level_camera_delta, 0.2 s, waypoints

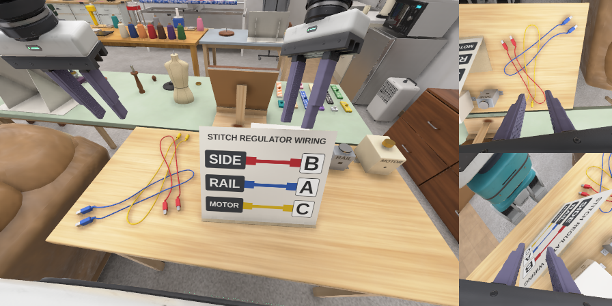R 141 208 281, -12 89 -44, -48 34 81, 44. L -270 213 317, 0 97 23, -100 -1 0, 40. Base. Head 6 48. Camera 1347, 0 74 67, 100 0 0

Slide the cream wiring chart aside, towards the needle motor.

R470503515490524507500 L500500500500500500500 B500500500
